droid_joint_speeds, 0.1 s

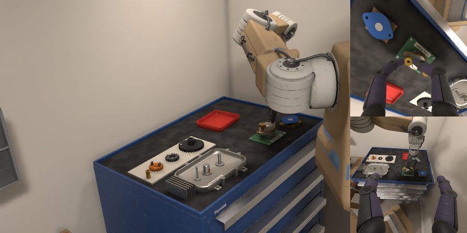R joints 156 9 -106 137 -34 -21 -90, 313 56 325, 57 65 -50, 75 -66 0, 126, tips 0 -74 146, 0 74 147. L joints 104 10 -119 55 -76 26 133, 502 229 67, 0 0 -100, -100 3 0, 15, tips 0 16 146, 0 -16 146. Torso joints 589. Base. Camera -777 462 634, 92 6 -39, 3 -99 -10

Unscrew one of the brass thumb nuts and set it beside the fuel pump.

[0.00, -0.01, 0.00, 0.01, 0.00, -0.01, 0.01, 0.00, 0.000, 0.000, 0.000, 0.000, 0.000, 0.000, 0.16, -0.01, -0.24, 0.15, 0.17, 0.20, 0.22, 1.00, 0.000, 0.000, 0.000, 0.000, 0.000, 0.000, 0.002, 0.000, 0.000, 0.00]
